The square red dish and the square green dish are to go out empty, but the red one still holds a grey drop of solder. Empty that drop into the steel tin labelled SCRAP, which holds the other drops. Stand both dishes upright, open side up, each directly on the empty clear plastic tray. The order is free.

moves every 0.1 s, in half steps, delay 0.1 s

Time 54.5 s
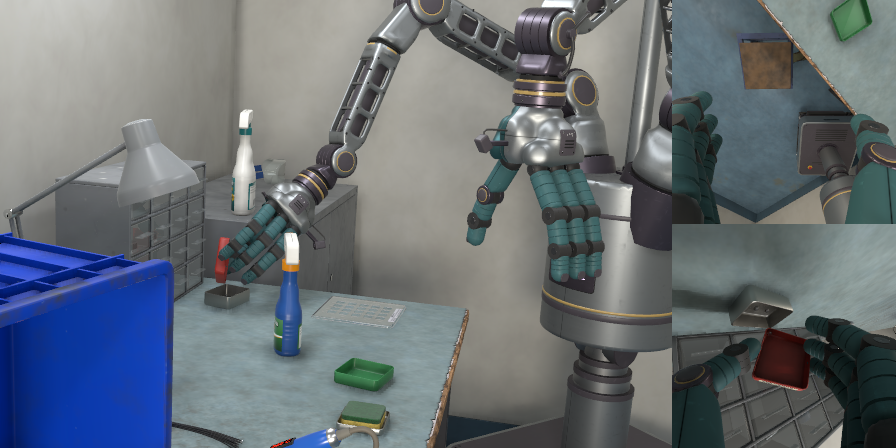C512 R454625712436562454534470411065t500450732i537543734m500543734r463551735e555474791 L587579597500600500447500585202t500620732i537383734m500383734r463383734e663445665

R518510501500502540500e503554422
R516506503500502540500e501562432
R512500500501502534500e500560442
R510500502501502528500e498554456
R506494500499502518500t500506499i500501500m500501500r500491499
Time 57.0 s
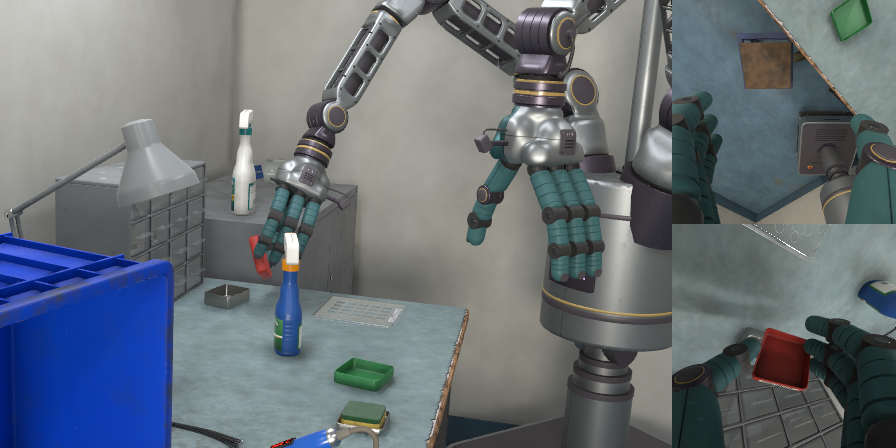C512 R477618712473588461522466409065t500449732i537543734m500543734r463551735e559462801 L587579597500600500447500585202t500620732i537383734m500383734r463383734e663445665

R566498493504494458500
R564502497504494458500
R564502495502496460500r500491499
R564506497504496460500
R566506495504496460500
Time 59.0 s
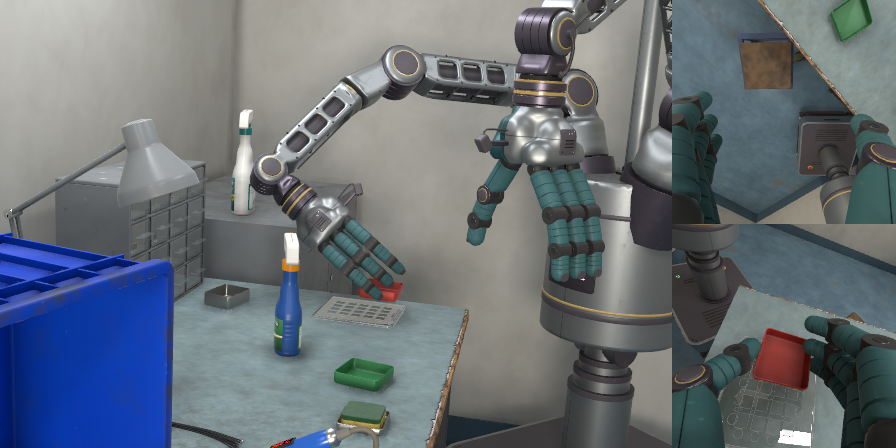C512 R537627709578559479494474404064t500450732i537542734m500542734r463552735e544515789 L587579597500600500447500585202t500620732i537383734m500383734r463383734e664445665

hold
R502498502r500490498
Rr500489498
Rt500506499
hold
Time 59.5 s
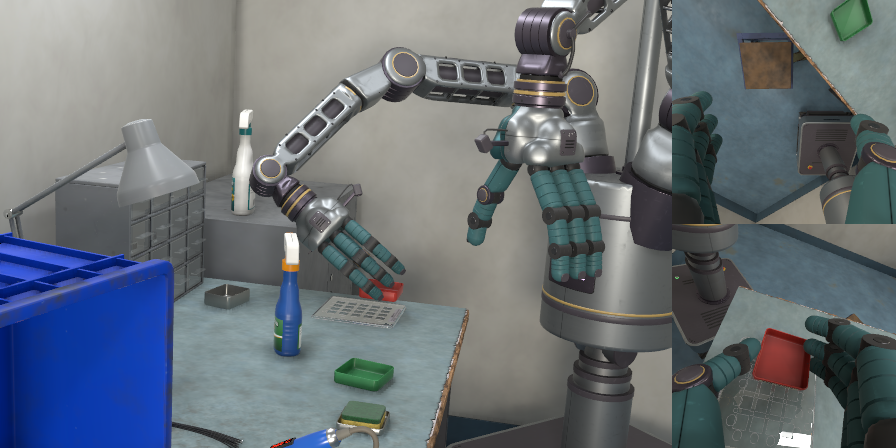C512 R537627709578558479494474404065t500449732i537543734m500543734r463551735e543516789 L587579597500600500447500585202t500620732i537383734m500383734r463383734e664445665

Rt500507499i500499500m500499500
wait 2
R502508504
R500520504
R500530502500500498500t500506499i500501500m500501500r500491498
R500532500
R502530502
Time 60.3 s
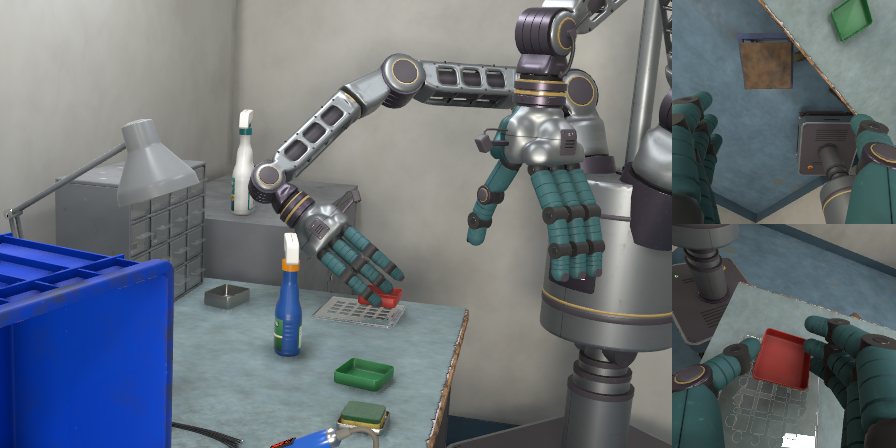C512 R537631709579558479493474404064t500450732i537542734m500542734r463552735e543520788 L587579597500600500447500585202t500620732i537383734m500383734r463383734e664445665

R502524502r500490498
R502516502r500489498
R502508502t500507499i500499500m500499500
R500502502
hold
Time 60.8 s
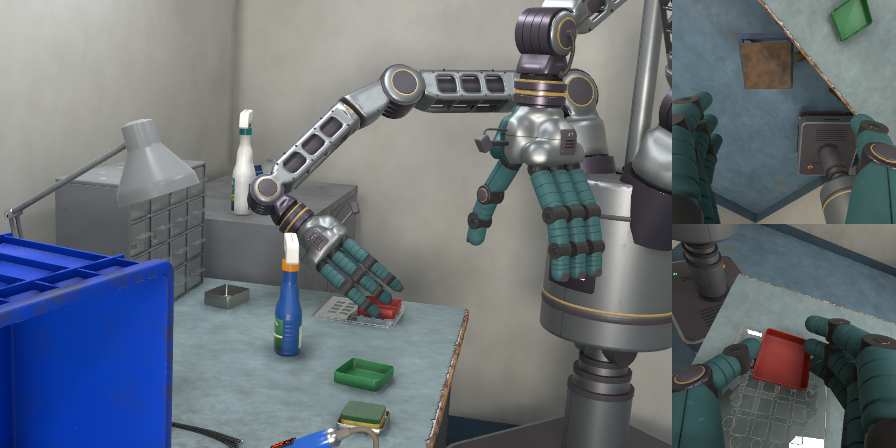C512 R537637709579557479493474404065t500450732i537543734m500543734r463551735e544527786 L587579597500600500447500585202t500620732i537383734m500383734r463383734e664445665

hold
hold
R502496502t500503500r500495500
Rt500501500r500499500
R502494502t500499500i500501500m500501500r500501500
Rt500498500i500502500m500502500r500501500
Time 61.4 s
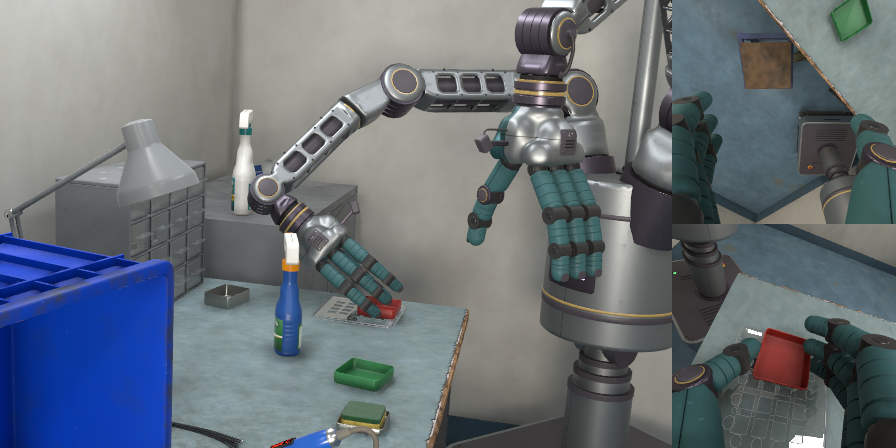C512 R537637709579558479493474404065t500449732i537542734m500542734r463553735e544526786 L587579597500600500447500585202t500620732i537383734m500383734r463383734e663445665

R502492502t500497500i500503500m500503500r500502500
R502490502t500497500i500504500m500504500r500503500
R502482502t500492499i500512500m500512500r500509499
R502472502t500487500i500517501m500517501r500513500
R502452500t500489500i500515500m500515500r500510500
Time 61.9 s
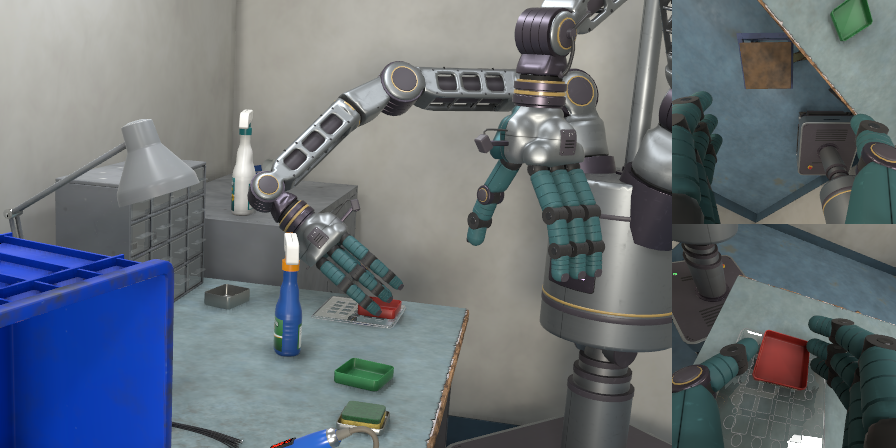C512 R537635709579558479493474404079t500443732i537551734m500551734r463559735e544525787 L587579597500600500447500585202t500620732i537383734m500383734r463383734e663445665

R502438500i500509500m500509500r500504500
R502432502r500499500
R502442502t500499500r500497500
R502464502
R502484502
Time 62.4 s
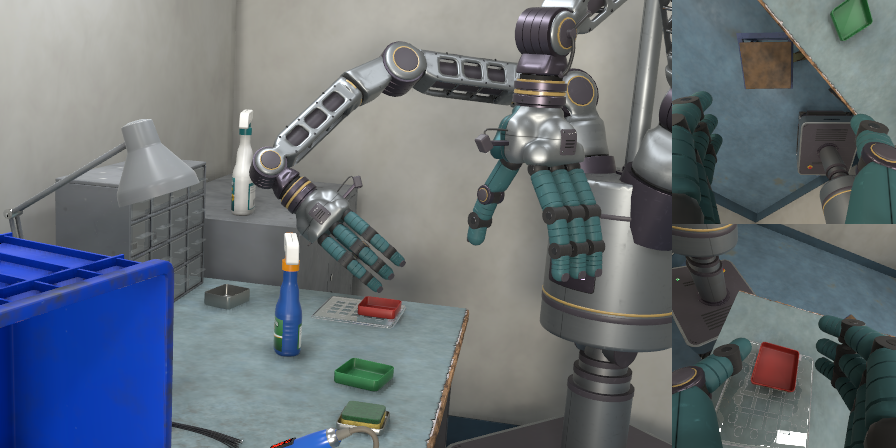C512 R537621709578558479493474404099t500435732i537562734m500562734r463564735e543513790 L587579597500600500447500585202t500620732i537383734m500383734r463383734e663445665

hold
R502498502500500498500
hold
R506488510 L492502504500498500500t500494500i500506500m500506500r500506500
R511472524 L476512509500494500500t500489500i500511500m500511500r500511500
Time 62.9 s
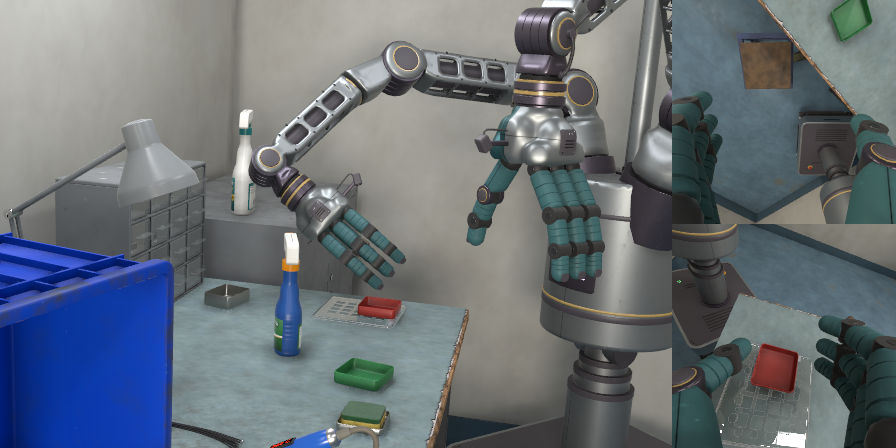C512 R537620710579558479493474404099t500435732i537562734m500562734r463563735e544512790 L586580597500600500446500584202t500618732i537385735m500385735r463385735e663445665

R516452541 L455524514500488500500t500489500i500512500m500512500r500512500
R522436553 L441532518498484500500t500490500i500511500m500511500r500511500
R527424563 L429540521498480500500t500493500i500511500m500511500r500511500
R529416571 L421548523498480502500t500494500i500511500m500511500r500511500
R529412573 L417552523498480502500t500494500i500511500m500511500r500511500
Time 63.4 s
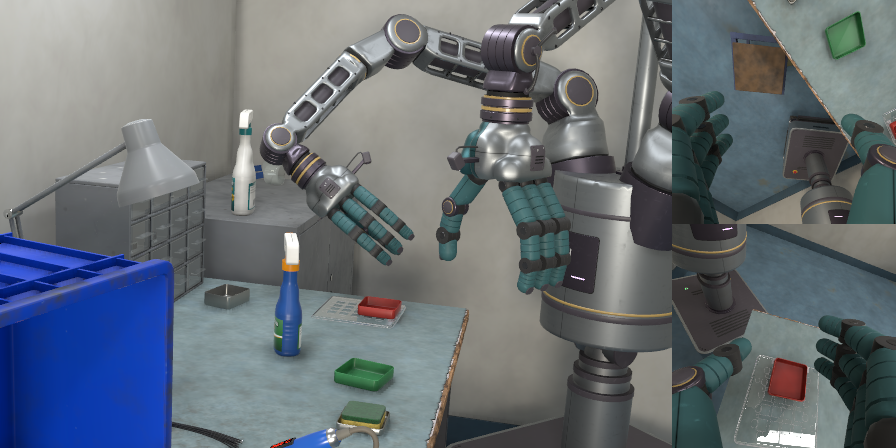C512 R542608721578558478493474404099t500435732i537562734m500562734r463563735e544496800 L573588600501600501436499577173t500604733i537403735m500403735r463403735e653452665

R531410573 L417556521496480502500t500493500i500511500m500511500r500511500
R531410573 L419558521496478502500t500492500i500511500m500511500r500511500
R531410573 L423560521496478504500t500491499i500511500m500511500r500511500
R531410573 L423560521496480504500t500491499i500510500m500510500r500510500
R533412573 L423560521496482504500t500491499i500505500m500505500r500505500
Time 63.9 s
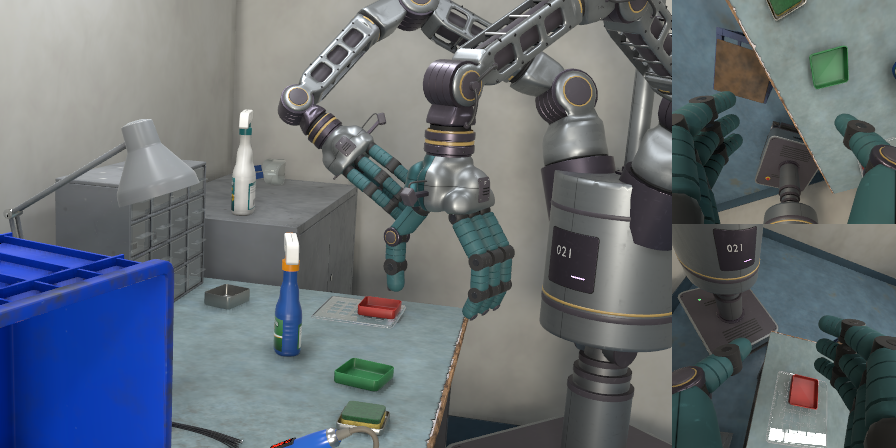C512 R549587739578559478492473404099t500435732i537562734m500562734r463563735e551472817 L553603605502600501422500563145t500593732i537419735m500419735r463419735e635469666

R531412571 L423564521496482504500t500490500i500504500m500504500r500504500
R531412571 L425566519496480504500t500490500
R531414569 L429564517498482506500t500499500
R531418567 L435560515498484506500t500493501i500506500m500506500r500506500
R528428559 L443552512496486506500t500497500i500501500m500501500r500501500
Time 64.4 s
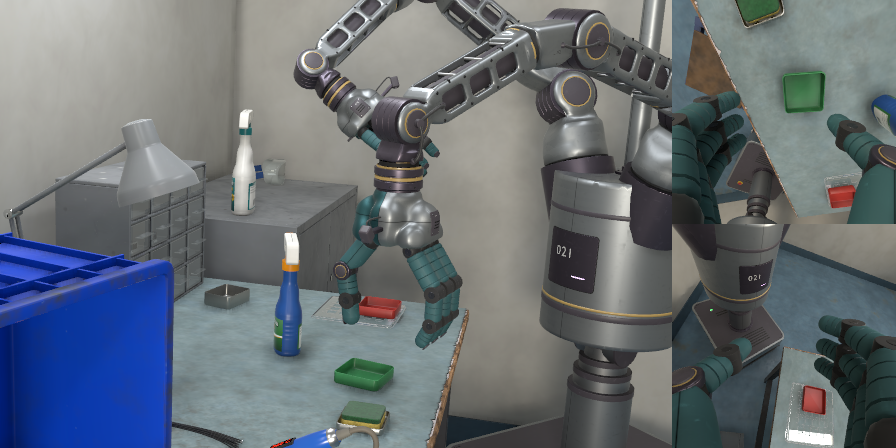C512 R557566757577559477492473404099t500435732i537562734m500562734r463563735e564453831 L534620610502600501413501549130t500583732i537425735m500425735r463425735e620492669

R522440547 L453544512496488504500t500494500i500502500m500502500r500502500
R517460533 L470528507498492504500t500498500i500497500m500497500r500497500
R509478514 L488514502t500499500
Li500498500m500498500r500498500
hold
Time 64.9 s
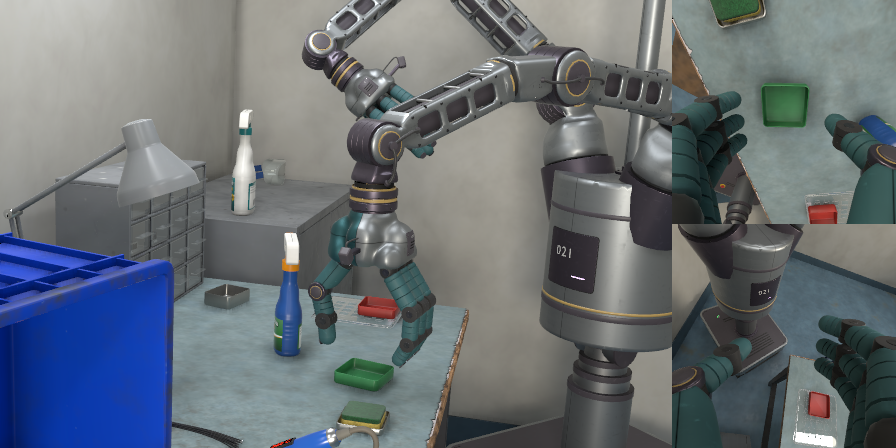C512 R560556765578558478493474404099t500435732i537562734m500562734r463563735e572444838 L525628612501600500409501542125t500578732i537425735m500425735r463425735e613510671

hold
L502494502
R504498500
hold
R504498498
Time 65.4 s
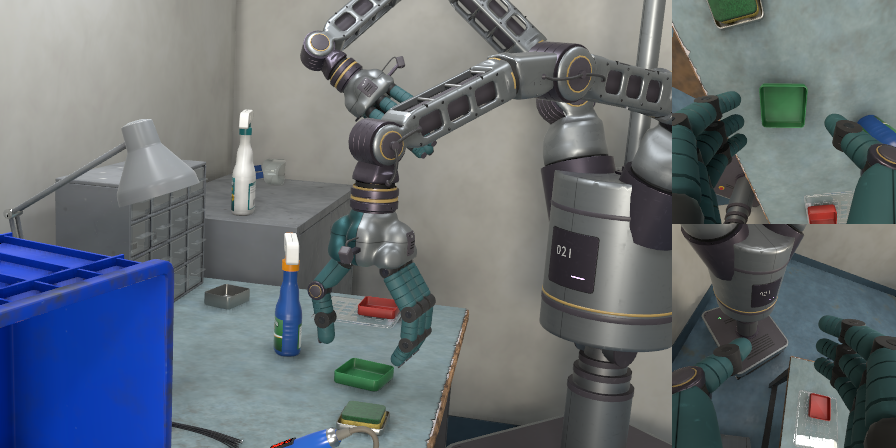C512 R560556766579558479493474404099t500435732i537562734m500562734r463563735e572445837 L525628612500600500409500542125t500578732i537425735m500425735r463425735e614508671

R504498498
hold
hold
hold
L504516498t500494500i500505500m500505500r500505500
L502536496498500502500t500489500i500511500m500511500r500511500
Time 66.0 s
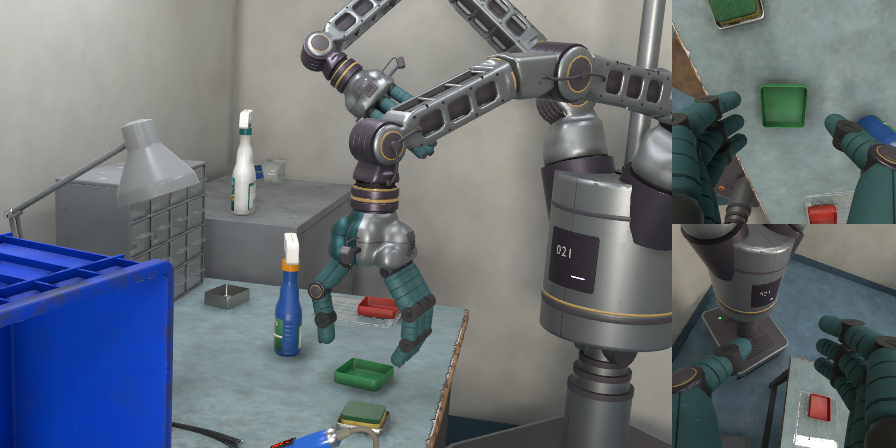C512 R560556765579558479493474404099t500435732i537562734m500562734r463563735e571445837 L525628612500600500409500542125t500578732i537425735m500425735r463425735e614508671

L504550498t500488500i500512500m500512500r500512500
L502548498t500489500i500512500m500512500r500512500
L502536500t500489500i500512500m500512500r500512500
L502524500t500489500i500512500m500512500r500512500
L502508502t500488500i500511500m500511500r500511500
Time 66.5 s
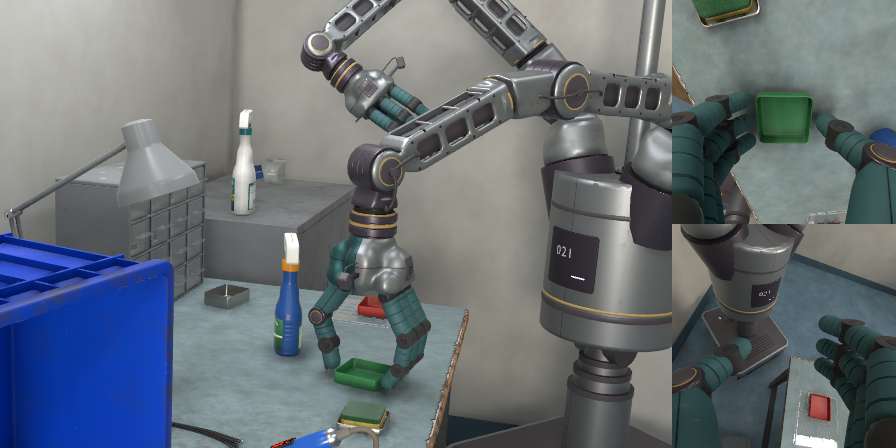C512 R560556765579558479493474404099t500435732i537562734m500562734r463563735e571445837 L524640611500600500409500542092t500562732i537443735m500443735r463443735e613516671

L504500500t500495500i500505500m500505500r500505500
L504496502t500498499i500501499m500501499r500501499
Lt500491498i500503499m500503499r500503499
Lt500485497i500507499m500507499r500507499
Lt500483497i500508499m500508499r500508499
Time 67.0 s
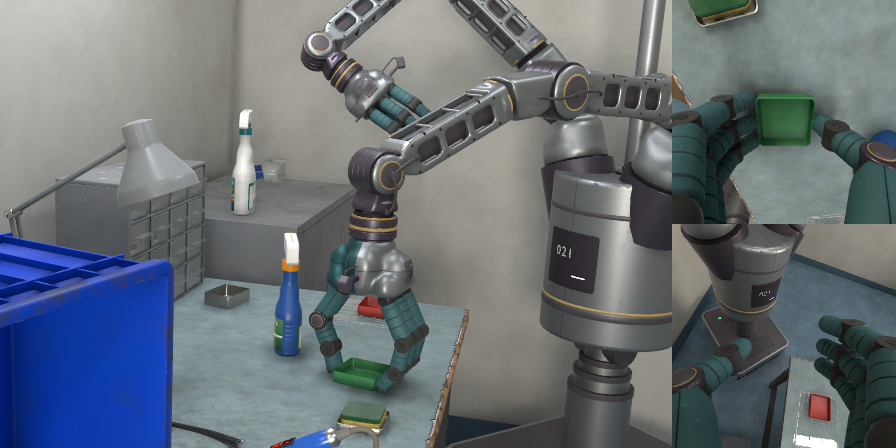C512 R560556765579558479493474404099t500435732i537562734m500562734r463563735e571445837 L524640611500600499409500542081t500557732i537448734m500448734r463448734e613516671

Lt500483497i500509499m500509499r500509499
Li500509499m500509499r500509499
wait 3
L506494502
L508492502
hold
hold
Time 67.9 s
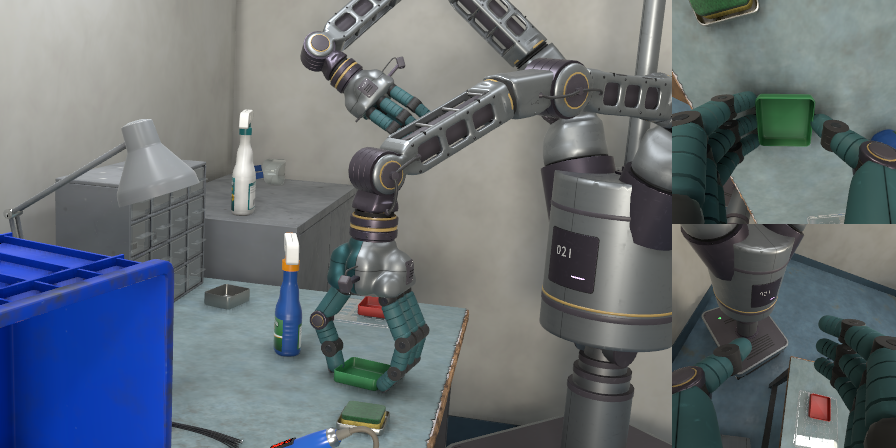C512 R560556765579558479493474404099t500435732i537562734m500562734r463563735e571445837 L525640611500600499409500542080t500556732i537448735m500448735r463448735e613515671

hold
L504496500
L504482500
L504464500
L502448502
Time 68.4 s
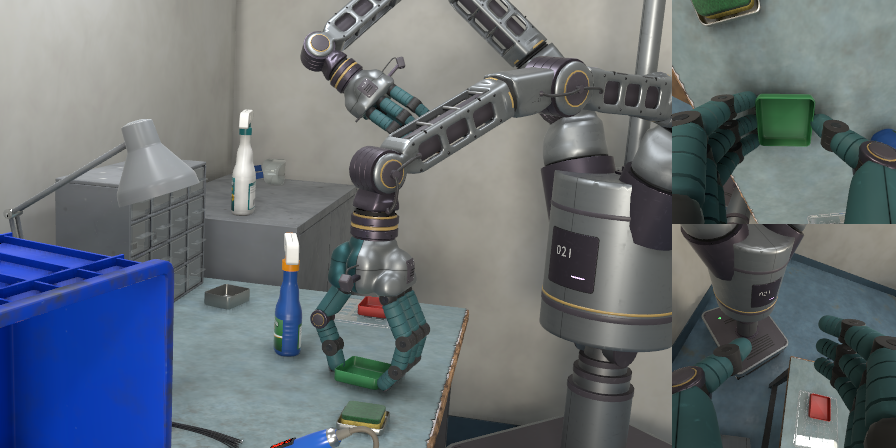C512 R560556765579558479493474404099t500435732i537562734m500562734r463563735e571445837 L525639611500600499409500542080t500556732i537448735m500448735r463448735e613514671

L504442502
L504444500
L506456500
L504474500
hold
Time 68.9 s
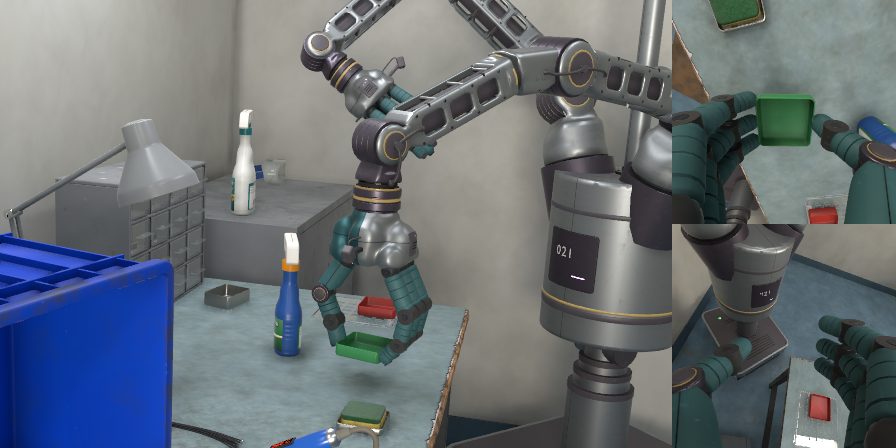C512 R560556765579558479493474404099t500435732i537562734m500562734r463563735e571445837 L525627611499600499409500542080t500556732i537448735m500448735r463448735e614505671

hold
hold
hold
L516486501500508500500
L528476499500518500500
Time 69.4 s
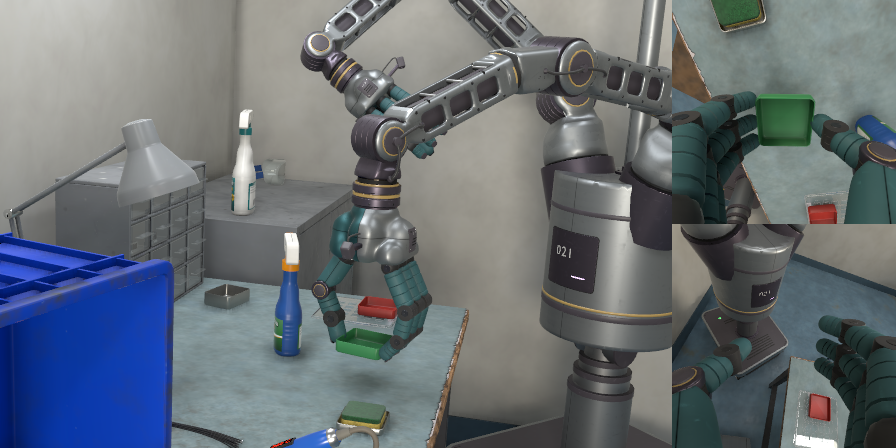C512 R560556765579558479493474404099t500435732i537562734m500562734r463563735e571445837 L525626611500600499409500542080t500556732i537448735m500448735r463448735e614505671

L538462498500526500500
L544458502502530500500
L544458510502534500500
L543462520500536498500
L537466534500538498500e524448499
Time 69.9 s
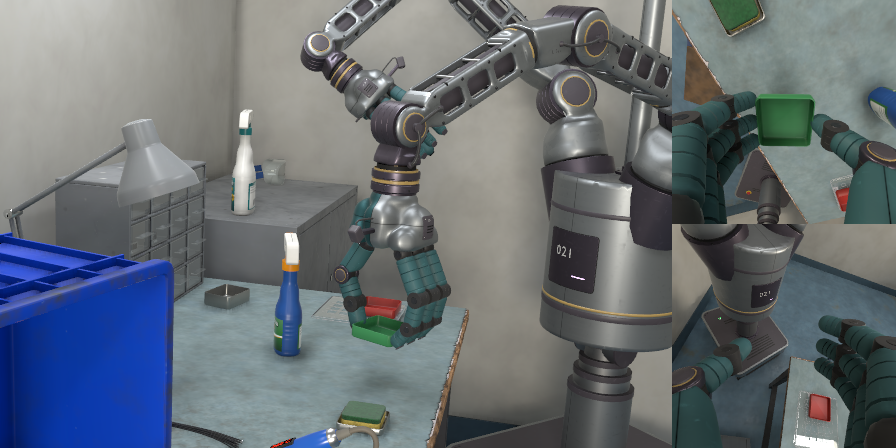C512 R560556765579558479493474404099t500435732i537562734m500562734r463563735e571445837 L533619611499600499421499561080t500556732i537448735m500448735r463448735e620488670

L528470547502538498500
L520476557502538498500
L511482569502538496500
L505490582500538496500
L496494592500536498500
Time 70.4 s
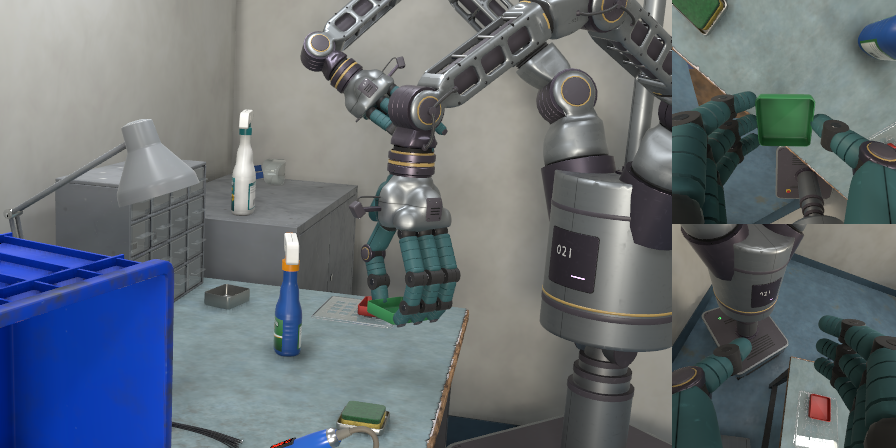C512 R560556765579558479493474404099t500435732i537562734m500562734r463563735e571445837 L539613624498600499447500585080t500556732i537448735m500448735r463448735e627472673

L492500602502536498500
L486504605502534498500
L480508607502532498500
L477510609502530498500
L475512609502528498500
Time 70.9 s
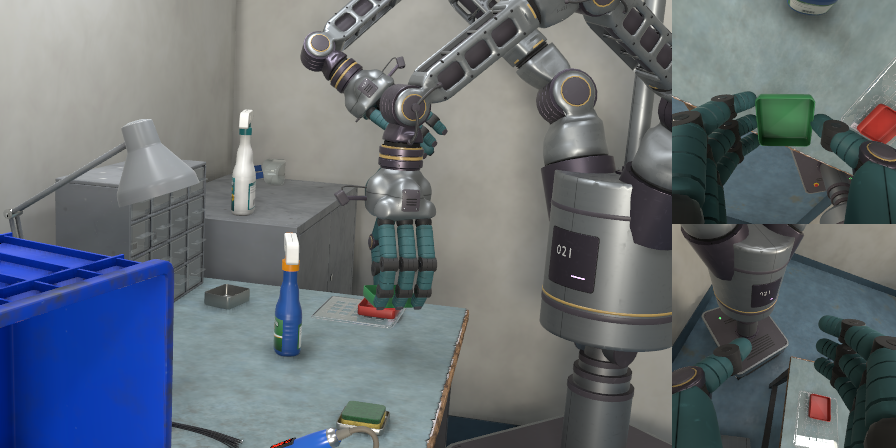C512 R560556765579558479493474404099t500435732i537562734m500562734r463563735e571445837 L536614649499600499476501597080t500556732i537448735m500448735r463448735e625465682

L474516607502526498500e471514535
L472518607502524498500e469520535
L470520605502522500500e466522539
L468518605502522500500e466524543
L468518605500522500500e466526543
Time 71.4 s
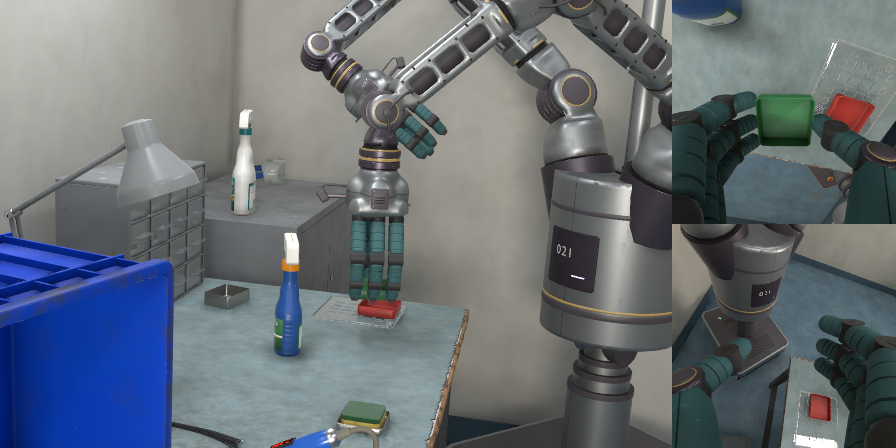C512 R560556765579558479493474404099t500435732i537562734m500562734r463563735e571445837 L528619676500600499499501600080t500556732i537448735m500448735r463448735e618467692

L468520605500520502500
L468522603502518502500
L468520597502518502500
L468518589502516502500
L477516573500514502500
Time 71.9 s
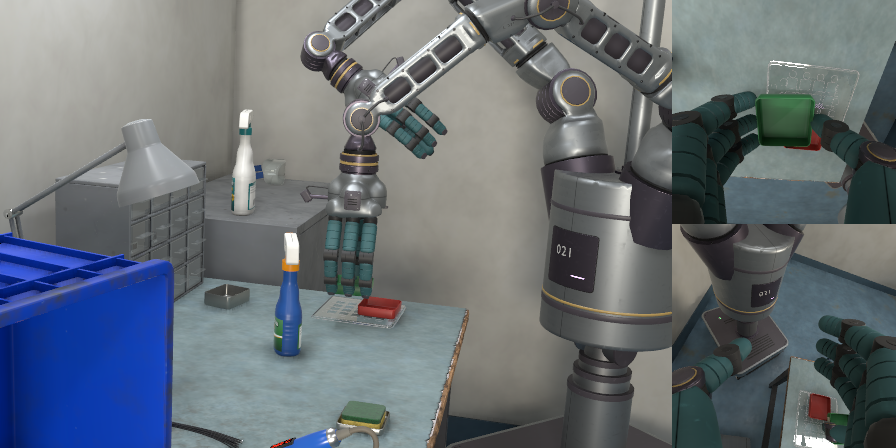C512 R560556765579558479493474404099t500435732i537562734m500562734r463563735e571445837 L518625702500600499517501599080t500556732i537448735m500448735r463448735e609472705

L482510557502510502500
L493504532502506502500
L498498510
hold
hold
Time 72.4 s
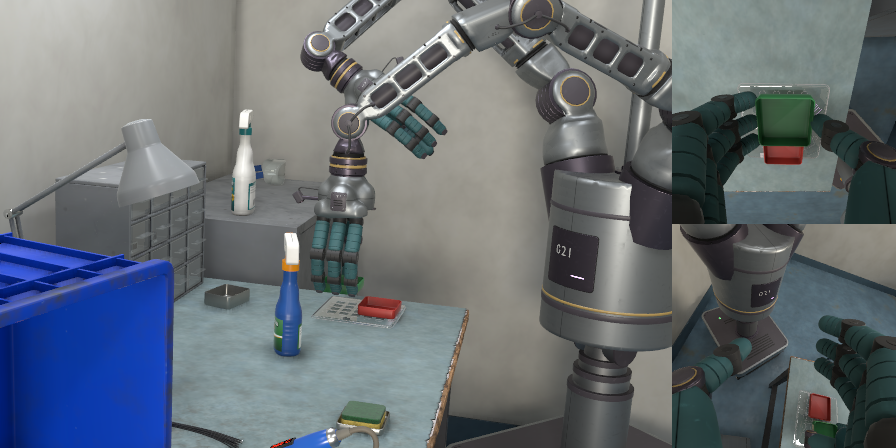C512 R560556765579558479493474404099t500435732i537562734m500562734r463563735e571445837 L514629715500600499525501597080t500556732i537448735m500448735r463448735e605476711

hold
L502496500
L500496498
hold
hold
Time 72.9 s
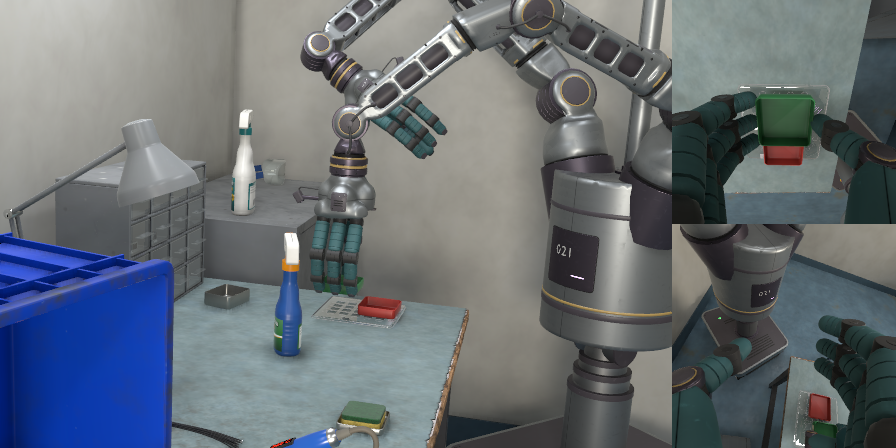C512 R560556765579558479493474404099t500435732i537562734m500562734r463563735e571445837 L514628715499600500525500597080t500556732i537448735m500448735r463448735e606476711

hold
L502506498
L500518498498502500500
L500530498
L500532500
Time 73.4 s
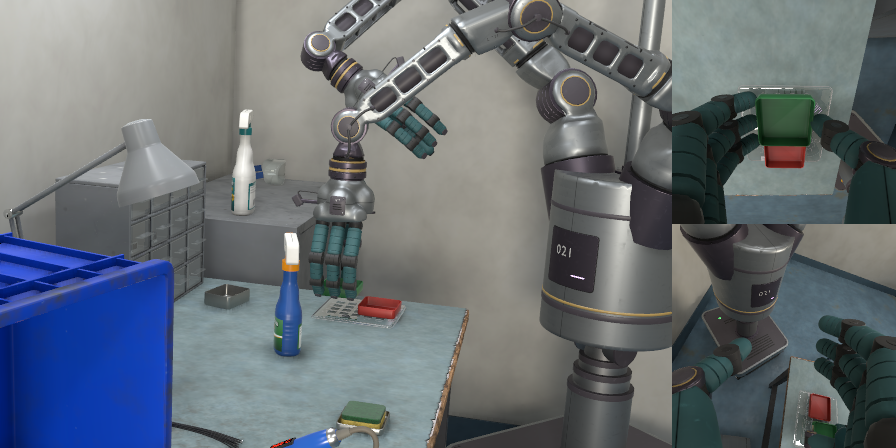C512 R560556765579558479493474404099t500435732i537562734m500562734r463563735e571445837 L513631714500600499525501597080t500556732i537448735m500448735r463448735e605478711

L502528498
L504522498
L502514498
L502508498
L502502500
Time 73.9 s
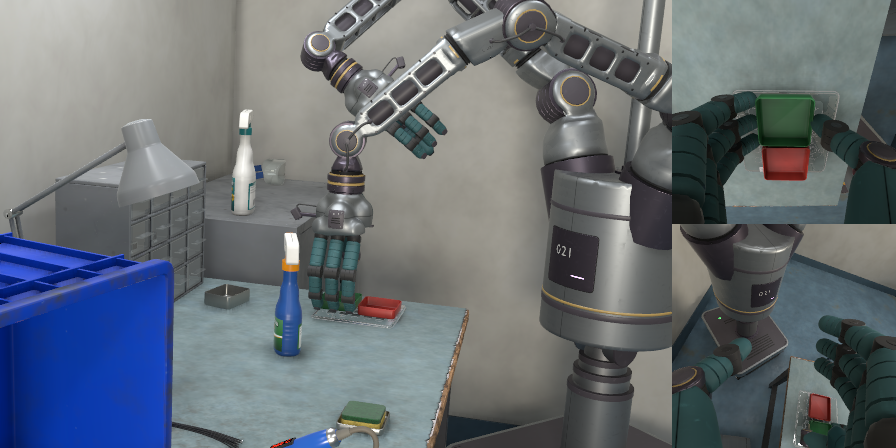C512 R560556765579558479493474404099t500435732i537562734m500562734r463563735e571445837 L513638714500600499525501597080t500556732i537448735m500448735r463448735e603483711

hold
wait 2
Lt500488498i500507499m500507499r500507499
L502494500t500496500i500502500m500502500r500502500
Lt500501500i500499500m500499500r500499500
L502492500t500501500i500499500m500499500r500499500
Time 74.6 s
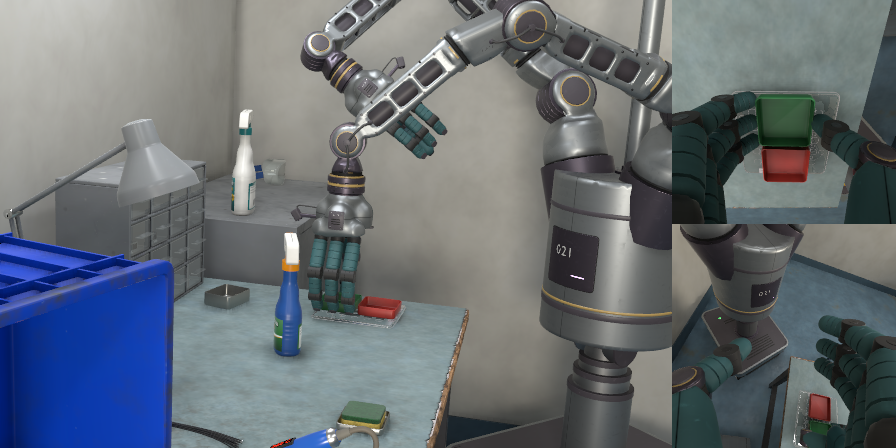C512 R560556765579558479493474404099t500435732i537562734m500562734r463563735e571445837 L513639714500600499525501597081t500557732i537448735m500448735r463448735e602483711

L504492498t500502500i500498500m500498500r500498500
L504490498t500502500i500497500m500497500r500497500
L502482498t500505500i500493500m500493500r500493500
L502468500t500511500i500488500m500488500r500489500
L502446500t500509500r500490500
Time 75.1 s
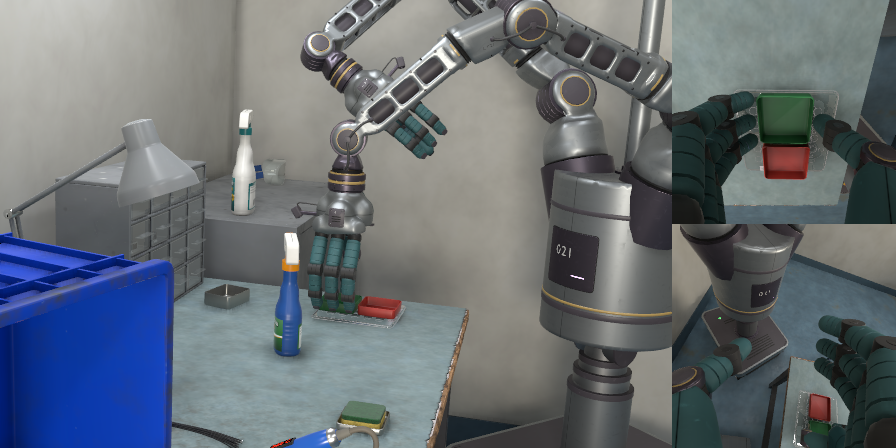C512 R560556765579558479493474404099t500435732i537562734m500562734r463563735e571445837 L513636714500600499525501597090t500561732i537443735m500443735r463443735e603482711

L502426500r500493500e514472491
L502408500e518464491
L502402498
L502410498502500498500
L504430498
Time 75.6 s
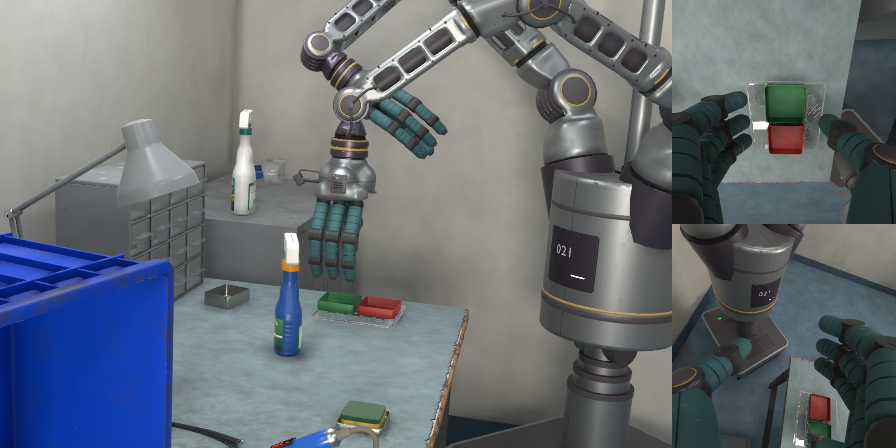C512 R560556765579558479493474404099t500435732i537562734m500562734r463563735e571445837 L513617714499600499525502597106t500568732i537435735m500434735r463434735e608471710

L504460498
hold
hold
hold
hold
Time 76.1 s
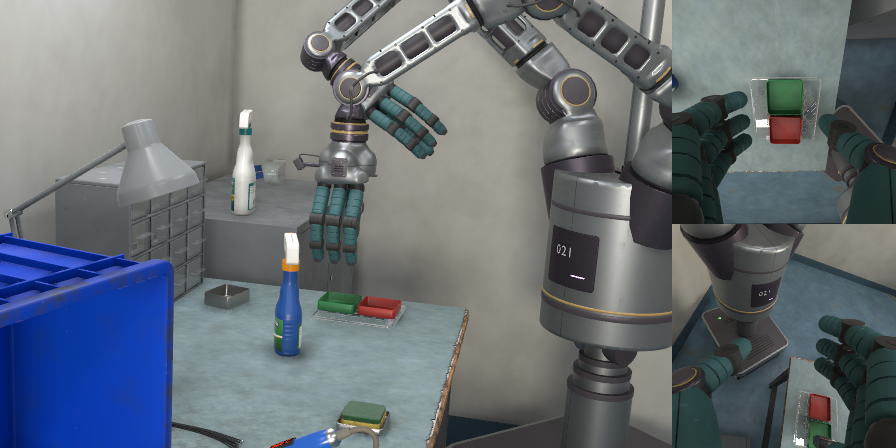C512 R560556765579558479493474404099t500435732i537562734m500562734r463563735e571445837 L513610714500600499525501597106t500569732i537434735m500434735r463434735e611466710

hold
hold
hold
hold
hold
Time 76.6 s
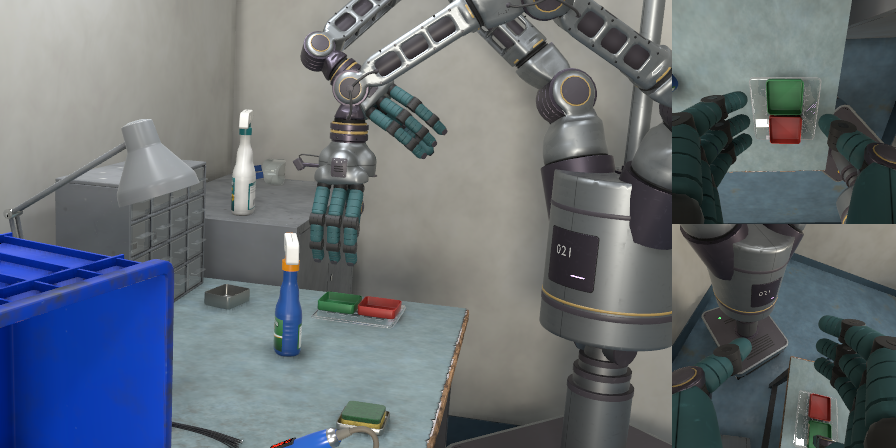C512 R560556765579558479493474404099t500435732i537562734m500562734r463563735e571445837 L513610714500600500525500597106t500569732i537434735m500434735r463434735e611467710

hold
hold
hold
hold
hold
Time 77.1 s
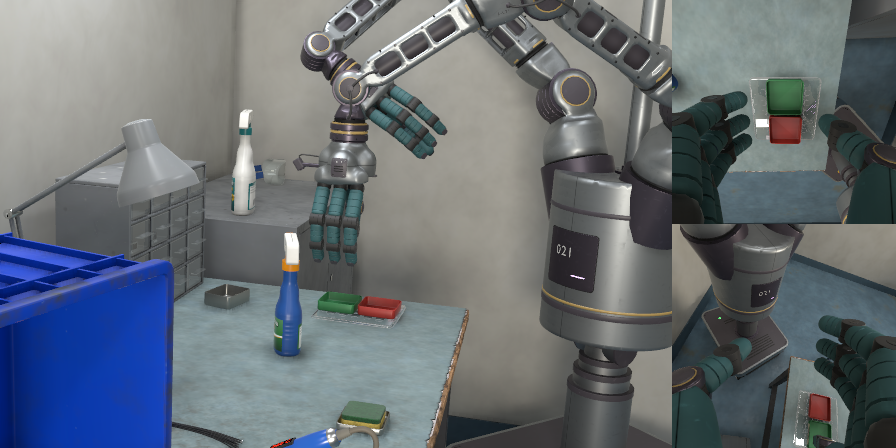C512 R560556765579558479493474404099t500435732i537562734m500562734r463563735e571445837 L513610714500600500525500597106t500569732i537434735m500434735r463434735e611467710

done
